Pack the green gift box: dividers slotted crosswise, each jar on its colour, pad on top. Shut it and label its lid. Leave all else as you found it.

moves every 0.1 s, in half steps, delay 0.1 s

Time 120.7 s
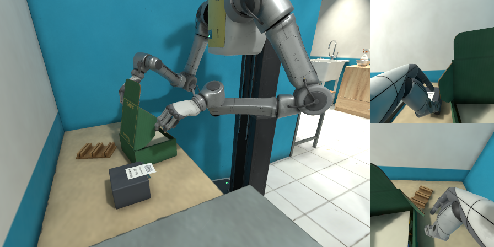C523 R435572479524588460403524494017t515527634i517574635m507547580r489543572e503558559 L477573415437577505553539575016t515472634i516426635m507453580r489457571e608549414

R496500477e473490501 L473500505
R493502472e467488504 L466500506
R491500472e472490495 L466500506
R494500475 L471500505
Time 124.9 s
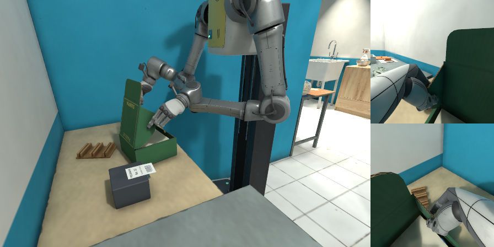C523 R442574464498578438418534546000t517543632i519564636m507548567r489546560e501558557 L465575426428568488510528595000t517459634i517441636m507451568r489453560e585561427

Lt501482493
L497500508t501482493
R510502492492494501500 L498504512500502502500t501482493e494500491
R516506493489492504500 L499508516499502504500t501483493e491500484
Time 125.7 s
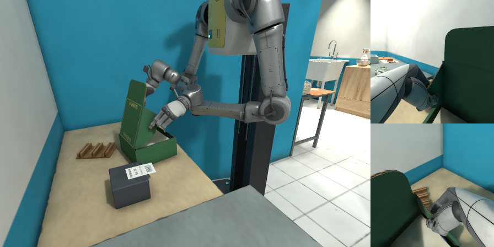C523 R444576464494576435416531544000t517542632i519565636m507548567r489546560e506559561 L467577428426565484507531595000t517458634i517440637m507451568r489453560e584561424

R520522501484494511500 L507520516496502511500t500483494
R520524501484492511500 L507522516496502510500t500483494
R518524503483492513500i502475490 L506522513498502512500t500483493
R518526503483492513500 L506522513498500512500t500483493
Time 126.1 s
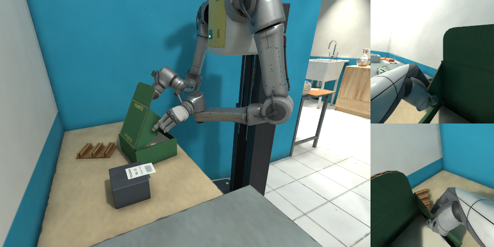C523 R446580466485570430413524542000t517542633i519565636m507548567r489546560e514560566 L469581429421558480502536593000t517459634i517440637m507452568r489453560e585560423

R516526503484492511500 L506522511498500512500t500483493
R513528504486494510500e527498529 L504522511498502510500t500483494
R511526504488494508500e524498525 L503522509496502510500t500483494
R512524502488494508500e525500519 L503520509497502508500t500483494
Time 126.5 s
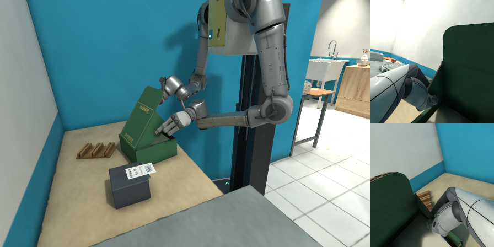C523 R448584467479562425410517540000t517541633i517564636m507548567r489546560e523561571 L471585430417550477497538592000t517459634i517440637m507452568r489453560e585560424

R510522500489494506500 L501520506499502508500t500483493
R508520499491494505500 L499516506499502506500t500483493
R507514497494494501500 L497510506t500483493
R505508497 Lt500483494
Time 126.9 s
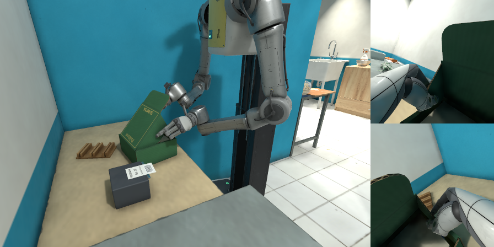C523 R450588468474555421409512539000t517541633i517564636m507548567r489546560e530562573 L472588431414543474493540591000t517459634i517441637m507452568r489453560e584561424

Lt500483494i505526488
L495502503t500483494
Rt502509497i503481493 Lt500483493
R502504498t501503499i501493498 L498502502t500482494
R500502502t500499500i500501500 Lt500483494
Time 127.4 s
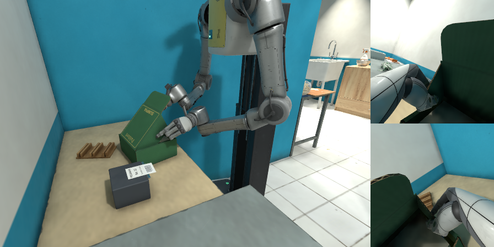C523 R450588468473554420408511539000t517541633i518564636m507548567r489546560e531562573 L472589431413543474492540591000t517459634i517441636m507452568r489453560e583561424

R497500504 L498502502t500483494
R497500506 L498502502t500482493
Rt500500499i500500499 Lt500482493
Rt500498500i500502500 Lt500482493
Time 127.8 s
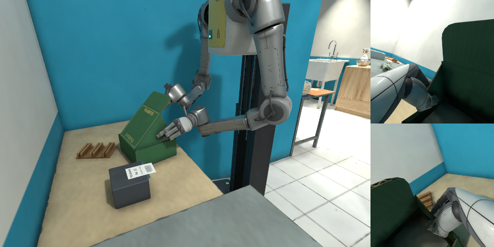C523 R449589469475554420408512537003t517539633i517567636m507548567r489546560e530561575 L472589431413543474493540591000t517459634i518442636m507452568r489453560e584561424

Rt499492500i499507499m500499503r500499503 Lt500482493
R500498500500498500500t499491501m500499504r500498506 Lt500482493i505525489
R500498500i499506499m500499508r500498508 L500500502t500482493
Rt499497501i499501500m500499508r500499506 Lt500482493
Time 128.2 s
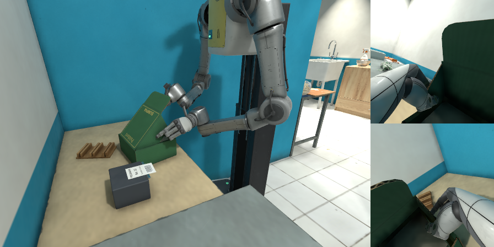C523 R449589469476554419408513536012t516532633i517572635m507547570r489545563e529561575 L472589431413543474493540591000t517459634i518442636m507452568r489453560e584561424

R504500503t499496501i500502501m500500503r500499505 Lt500482493
R520498514t499493501i500504501m500500502 Lt500482493
R536494525500500502500t498491500i500507500m500500502r500500502 Lt500481493
R545488532501502508500t498489500i500509500e550492529 Lt500481493
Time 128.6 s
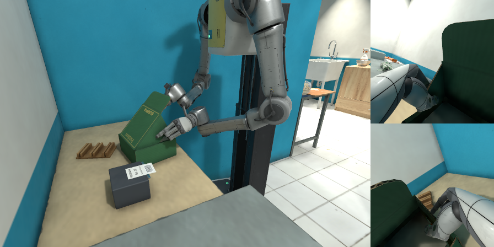C523 R451589470476554419407513536019t515526634i516577636m507547576r489543570e531561576 L472589431413543474493540591000t517460634i518442636m507452568r489453560e584561424

R544482536501504516500t498490500i500510500m500500502e558490528 Lt500481493
R528472535503506527500m500501502e557492520 Lt500482493
R513462531506506534500 Lt500482493
R504458525508506534500 Lt500482493
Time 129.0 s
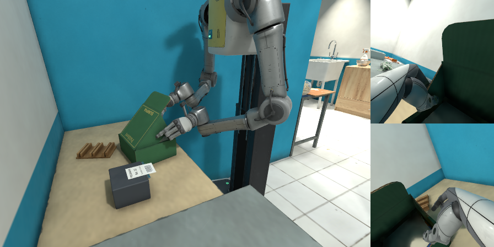C523 R458584478467552421408501538037t513514634i516588636m507547579r489544571e542559582 L472589431413543474493540591000t517460634i518442636m507452568r489453560e584561424

R496456522508508534500 Lt500481493
R493452519508510534500 Lt500481493
R491450519510510534500 Lt500481493
R491446519514508535500e488498510 Lt500482493
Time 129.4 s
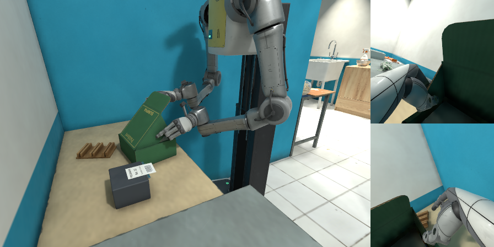C523 R458576483453548426412478542039t512513634i516589636m507547580r489544571e548558583 L472589431413543474493540591000t517460634i518442636m507452568r489453560e584561424

R487444516516508533500e482498509 Lt500482493
R485440516517508529500e483500503 Lt500481493
R483434513519508528500 Lt500482493
R484430509524506527500 Lt500482493
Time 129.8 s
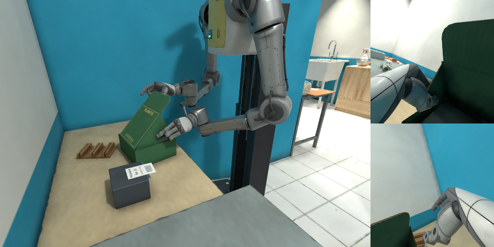C523 R454562487436542436425450543039t512513634i516589636m507547580r489544571e545558584 L472589431413543474493540591000t517460634i518442636m507452568r489453560e584560424

R485424503526502523500 Lt500482493
R490422490529498519500 Lt500482493
R494424477532496514500 Lt500482493
R501434460533492510500 Lt499482493
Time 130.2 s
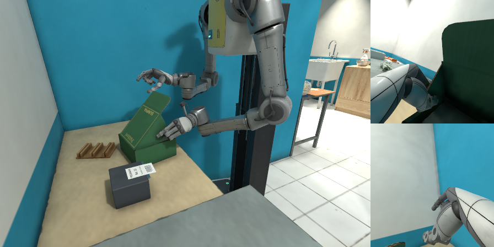C523 R451548489428542445435432534039t512513634i516589636m507547580r489544571e542559583 L472589431413543474493540591000t517460634i518442636m507452568r489453560e584561424

R509448447533488506500e471514456 Lt499482493
R514462444532486502500e463512457 Lt499482493
R514472444531484497500e457508458 Lt500481493
R514480444529482495500e450506463 Lt499481493
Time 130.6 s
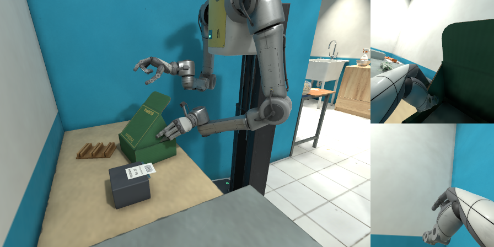C523 R451535478430552452437423508039t512513634i516589636m507547580r489544571e537562573 L472589431413543474493540591000t517460634i518443636m507452568r489453560e584561424

R514488446529480495500 Lt499481493
R511494447528476493500 Lt499481493i505525488
R509496449526476492500 Lt499481493
R507498450526476492500 Lt499481493
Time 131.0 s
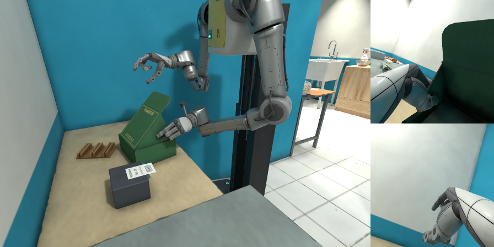C523 R454533466439565455435426481039t512513634i516589636m507547580r489544571e524562565 L472589431413543474493540591000t517460634i518443636m507452568r489453560e584560424

R504500452524474492500e415486475 Lt499481493
R502502456522472490500e412480478 Lt499481493
R501506458522472490500e418476480 Lt499481493
R501512462522472492500e424472485 Lt499481493
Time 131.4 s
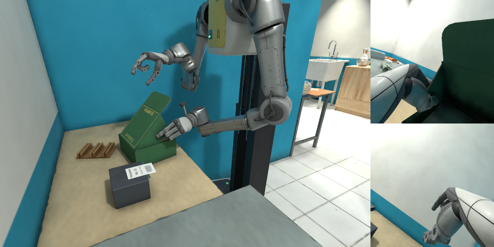C523 R455534455452577457437436456039t512513634i516589636m507547580r489544571e507560559 L472589431413543474493540591000t517460634i518443636m507452568r489453560e584561424

R500518465520472491500e428470493 Lt499481493
R504526478516476489500 Lt499481493
R508534491512480490500 Lt499481493
R514536500507488493500 Lt499481493
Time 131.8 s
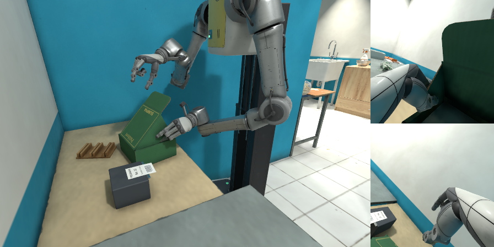C523 R456539447466586462444449435039t512513634i516589636m507547580r489544571e493554558 L472589431413543474493540591000t517460634i518443636m507452568r489453560e584561424

R515534507503494496500 Lt499481493
R511520508 Lt499481493
Lt499481493
Lt499481493
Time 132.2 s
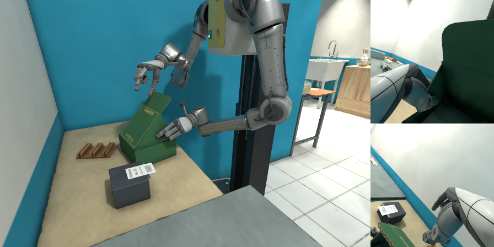C523 R458546448471588463446453430039t512513634i516589636m507547580r489544571e493554562 L472589431413543474493540591000t517460634i518443636m507452568r489453560e584561424

R500500500 Lt499481493
R504502503 Lt499481493
R514506511 Lt499481493
R527512519 Lt499481493
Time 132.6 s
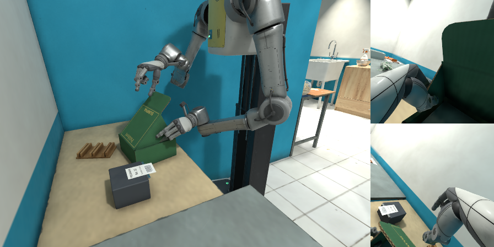C523 R459546448472588463446453430039t512513634i516589636m507547580r489544571e494554562 L472589431413543474493540591000t517460634i518443636m507452568r489453560e584561424

R532516524500502500500 Lt499481493
R532520524 Lt499481493
R529526519502500498500 Lt499481493
R524532516e522504522 Lt499481493
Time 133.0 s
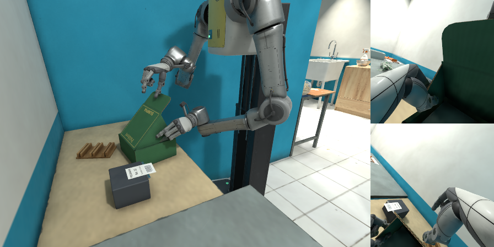C523 R465550452471588463446453430038t512514634i516589636m507547580r489544571e501556566 L472589431413543474493540591000t517460634i518443636m507452568r489453560e584561424

R518538511503500496500e522502522 Lt499481493
R515542509t500496500e523504518 Lt499480493
R510546504502500498500e520504514 L502496500t499480493i504523489
R504548501502500498500t499494500 Lt499480493
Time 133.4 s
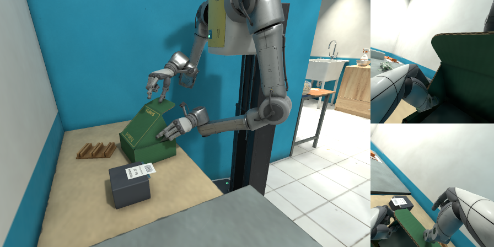C523 R469557455473590465445455429035t513517634i516589636m507547580r489544571e506557571 L472590431413543475493540591000t517461634i518444635m507452568r489453560e583561424

R497546495502500498500t499493500 Lt499479493
R489546492502500498500 Lt500479493i504523490
R482542487502500498500t499493500 Lt500479493
R478536484502500498500 Lt500479492
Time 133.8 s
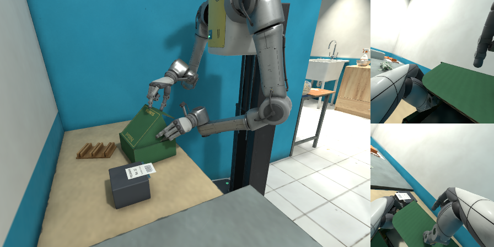C523 R468567454474591467444458428039t512513634i516589636m507547580r489544571e508558572 L472590431413543475493540591000t517462635i518444635m507452568r489453560e584561424

R475532483 Lt500479492
R475524483t500501500 Lt500479492
R491508494 Lt500479492
R507498505t501503500 Lt500479492
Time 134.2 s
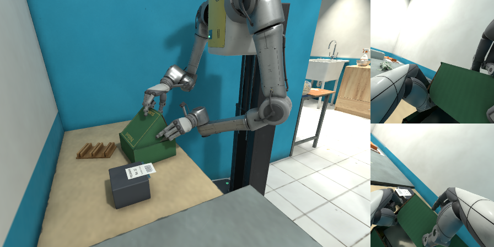C523 R463573451475591468444460428044t512508634i516589636m507547579r489544571e506558569 L471590431413543475493540591000t517462634i518444636m507452568r489453560e583561423

R514492511t501504500m500499501 Lt500479492
R514490511t501505500 Lt500479492
R509494506t501505500 Lt500479492
Rt501504500 Lt500479492
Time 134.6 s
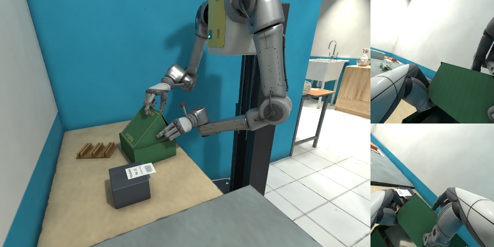C523 R465572452475591468444459428042t512510634i516589636m507547580r489544571e508558570 L472589431413543475493540591000t517461634i518444636m507452568r489453560e584561424

R500498500t501504500 Lt500479492
Rt501504500 Lt500479492
Rt501505500 Lt500484495i503517493
Lt500495499i501506498
Lt500501500i500499500
Rt501505500
Lt500501500
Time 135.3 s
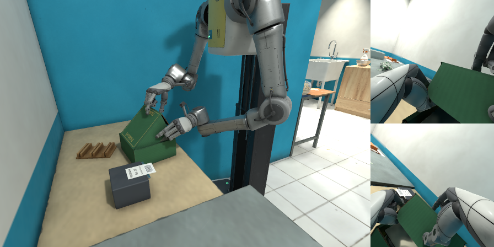C523 R465572453475591468444459428040t512512634i516589636m507547580r489544571e508558570 L472589431413543475493540591000t516462635i518442636m507452568r489453560e584561423

Rt501505500 Li500500499
Lt500503499i500498499
Lt499507499i499492499m500501503r500501503
Li499490499m500501505r500503506
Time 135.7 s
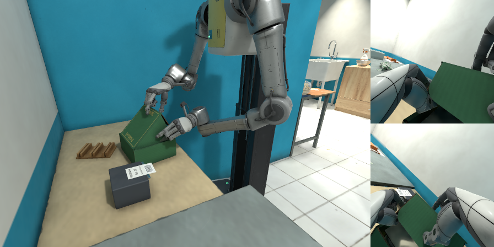C523 R465572453475591468444459428038t513513634i516589636m507547580r489544571e508558570 L472589431413543475494540591003t516465634i518440635m507452568r489453560e584561423

Lt499503500i499493500m500503505r500503507
L504498501t500499501i499498501m500501507r500502507
L517500509t501497501i500501501m499499505
L531502518t500496500m499499505r500500503
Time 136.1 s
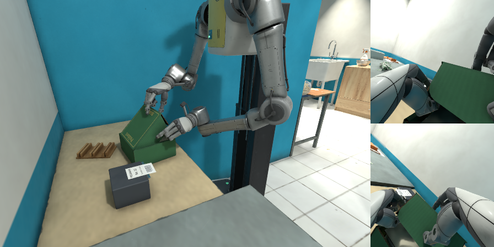C523 R465572453475591468444459428038t513514634i516589636m507547580r489544571e508558570 L472589431413543475494540591010t515469634i516432635m507454574r489457568e584561423

L539500521
L541500521m500500502
L539502519504504499500
L532500512509508497500m500500501
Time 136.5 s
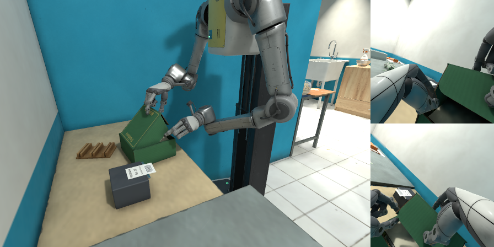C523 R465572453475591468444459428037t513514634i516589636m507547580r489544571e508558570 L481590436413544476494540592007t516466634i517433636m507453579r489457571e589559425

L520500500516512493500m500500501
L508498489522518488500
L505498485525522486500
L503496484525522486500
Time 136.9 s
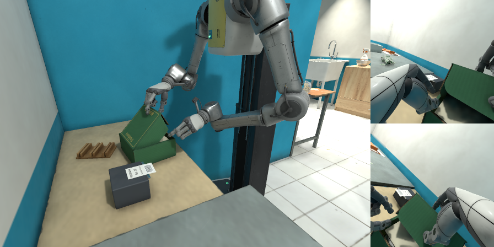C523 R465572453475591468444459428037t513514634i516589636m507547580r489544571e508558570 L484590436415552492507527596006t516466634i517433636m507453580r489457571e597556420

L503498484525522486500
L503498484525520486500
L502500486521518487500e508476445
L502506490516514491500
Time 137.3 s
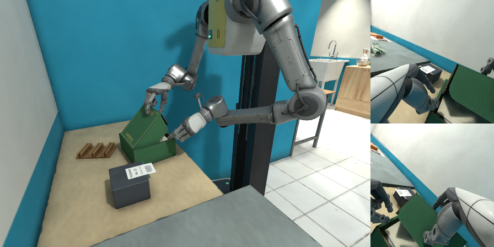C523 R465572453475591468444459428037t513514634i516589636m507547580r489544571e508558570 L484591434422560516525507597006t516466634i517433636m507453580r489457571e602551408

L501514494509508495500
R502502500498502500500 L498518498
R504510503495504503500e519506505 L500512500
R505522507493506507500e539510509 L502506500
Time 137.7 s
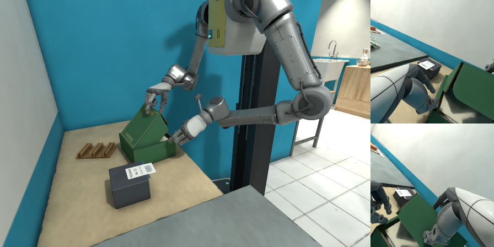C523 R465572453475591467443459429037t513515634i516589636m507547580r489544571e508558570 L484593433424561524530500595006t516465634i517433636m507453580r489457571e602548402

R507528507491504506500e547510512
R507530505493502507500
R505530505493500507500t500501500 Lt500502501
R503528505493500505500
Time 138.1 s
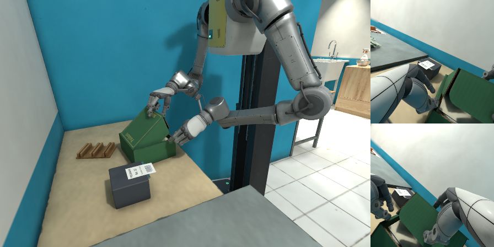C523 R467577454469588463444452433036t513515634i516589636m507546578r489544571e517560572 L484593433424561524530500595005t516464634i517433636m507453580r489457571e602548402

R499520504t500501500m500501503 Lt500503501
hold
Lt500504501
Rt500501500m499502504
R496506499 L500506498t499504501
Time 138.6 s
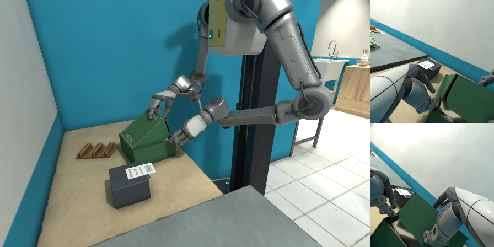C523 R468579454467586461445449434037t513515634i516589636m507546578r489544571e522561573 L484593433424561524530500595005t516464634i517433636m507453580r489457571e602548402

R496516499498500502500t500500499
R498524500495500503500 Lt499505501
R500528500493500505500i500499500m500501503
R504526503493500505500t500501500
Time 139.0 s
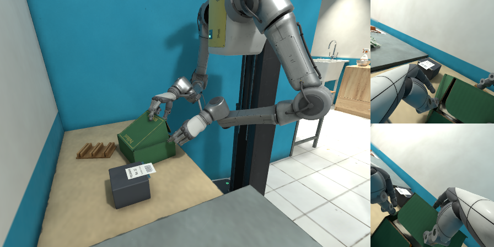C523 R468582455466585459446447435039t513514633i516590636m506548581r489544571e526561573 L484593433424561524530500595005t516464634i517433636m507453580r489457571e602548402

R502524502495500503500 Lt499505501
R504522503498500502500 L503504496
R507520507502500498500t500505501i500495500m500499500 L512492490t499506501
R512522512505500495500t500506501i501491500m500499498r500500498e500498514 L522478479
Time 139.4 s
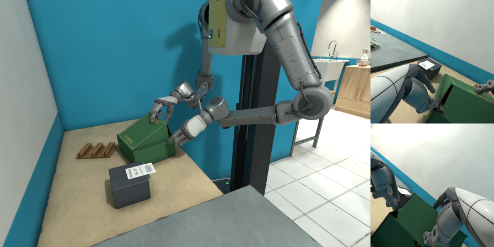C523 R469585455463582456447443437040t513514633i516591636m506549581r489544571e534562573 L484593433424561524530500595006t516465634i517433636m507453580r489457571e602548402

R512528512505500495500t499504501i501487500m500500497r500500497e500498514 L523470476488504498500t500500499
R512534510505500495500t499502500m501500497r500500497 L519474475476508498500t501497499
R514542511507500493500t500503499i502483500m501499497r500501498 L507484471468510498500t501496500
R512550510507500493500t500502500 L498496467466510498500e488488465
